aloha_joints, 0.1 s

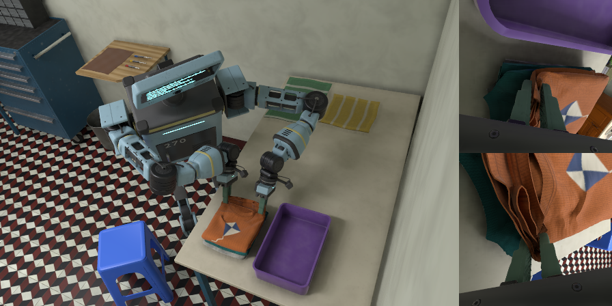R joints 113 -16 -108 101 -110 102 -109, 345 78 856, 43 -30 -85, 63 -58 52, 13. L joints 102 63 -96 126 -116 49 116, 455 193 855, 33 -40 -86, 64 -57 51, 12. Torso joints 415. Base. Camera 1342 -57 2118, -70 13 -70, 31 94 -13
[1.779, 1.100, -1.683, 2.195, -2.025, 0.850, 2.027, 0.11, 1.969, -0.282, -1.884, 1.766, -1.917, 1.782, -1.901, 0.11, 0.415, 0.000, 0.000, 0.000]

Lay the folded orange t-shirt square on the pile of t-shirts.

[1.773, 1.108, -1.687, 2.198, -2.032, 0.844, 2.025, 0.19, 1.934, -0.283, -1.871, 1.758, -1.945, 1.809, -1.908, 0.18, 0.416, 0.000, 0.000, 0.000]
